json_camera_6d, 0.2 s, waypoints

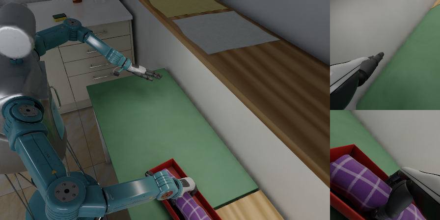R 70 332 948, -1 74 67, 85 -35 40, 47, tips 14 4 124, 21 66 126, 3 67 126. L -123 -148 1393, 18 71 68, -98 20 6, 30, tips 56 -104 74, 27 -144 97, 4 -154 102. Base. Camera 938, 1 -74 -68
{"right": {"position": [0.070, 0.332, 0.948], "rotation": [-0.534, -0.574, 0.621, 0.845, -0.355, 0.400], "gripper": 0.047, "thumb": [0.014, 0.004, 0.124], "index": [0.021, 0.066, 0.126], "middle": [0.003, 0.067, 0.126]}, "left": {"position": [-0.123, -0.148, 1.393], "rotation": [0.093, 0.677, -0.730, -0.979, 0.198, 0.058], "gripper": 0.030, "thumb": [0.056, -0.104, 0.074], "index": [0.027, -0.144, 0.097], "middle": [0.004, -0.154, 0.102]}, "base": [0.000, 0.000, 0.000]}

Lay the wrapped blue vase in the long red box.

{"right": {"position": [0.067, 0.342, 0.956], "rotation": [-0.534, -0.574, 0.621, 0.845, -0.354, 0.400], "gripper": 0.032, "thumb": [0.017, 0.041, 0.119], "index": [0.020, 0.040, 0.117], "middle": [0.004, 0.054, 0.121]}, "left": {"position": [-0.123, -0.149, 1.394], "rotation": [0.093, 0.677, -0.730, -0.978, 0.198, 0.058], "gripper": 0.030, "thumb": [0.056, -0.104, 0.074], "index": [0.027, -0.144, 0.096], "middle": [0.004, -0.154, 0.102]}, "base": [0.000, 0.000, 0.000]}
